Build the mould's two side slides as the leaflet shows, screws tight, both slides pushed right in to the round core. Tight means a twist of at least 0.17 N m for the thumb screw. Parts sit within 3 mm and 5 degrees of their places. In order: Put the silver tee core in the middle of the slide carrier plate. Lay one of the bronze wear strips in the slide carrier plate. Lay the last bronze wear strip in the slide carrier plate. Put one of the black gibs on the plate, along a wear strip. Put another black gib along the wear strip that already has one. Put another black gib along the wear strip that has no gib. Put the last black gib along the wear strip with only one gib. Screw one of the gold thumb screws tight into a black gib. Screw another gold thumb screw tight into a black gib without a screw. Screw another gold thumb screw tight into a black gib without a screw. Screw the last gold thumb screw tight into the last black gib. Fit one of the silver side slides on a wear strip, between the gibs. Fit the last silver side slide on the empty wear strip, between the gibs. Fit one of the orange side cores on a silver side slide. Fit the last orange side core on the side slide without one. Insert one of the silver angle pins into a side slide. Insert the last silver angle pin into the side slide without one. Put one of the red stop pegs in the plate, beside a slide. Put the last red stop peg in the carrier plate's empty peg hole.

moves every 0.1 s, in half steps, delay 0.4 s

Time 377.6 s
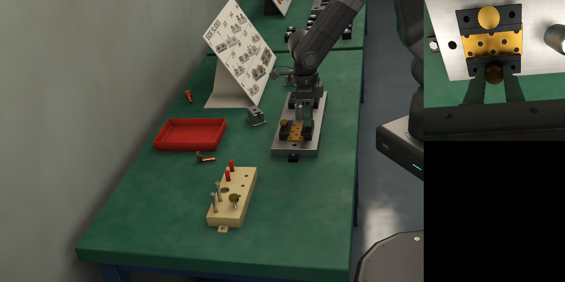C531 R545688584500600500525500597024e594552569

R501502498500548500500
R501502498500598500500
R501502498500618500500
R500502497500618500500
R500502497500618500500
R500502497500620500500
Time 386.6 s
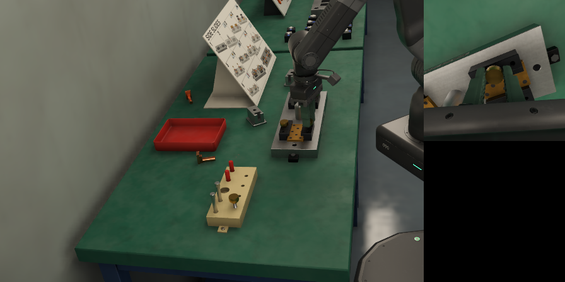C531 R545689584500600500437500422024e594552569

R500500500499618502500
R501500498499618502500
R501500498502618501500
R501500498500618500500
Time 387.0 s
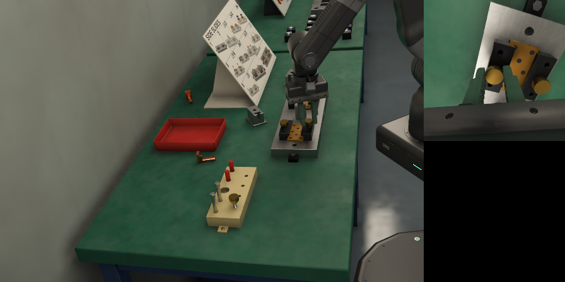C531 R545689584500600500400500500024e593553569

R501500498500610500500
R501500498502568501500
R501500498502524501500
hold
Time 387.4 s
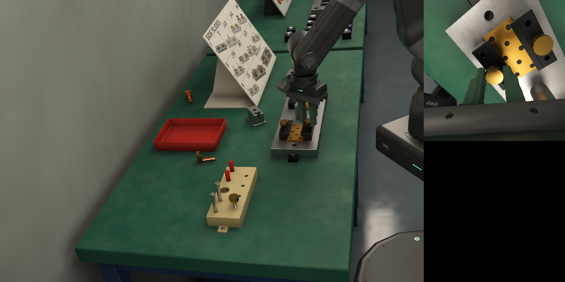C531 R545689584500600500437500578024e593553569

hold
R501500498500500500515
R501500498500500500509
hold
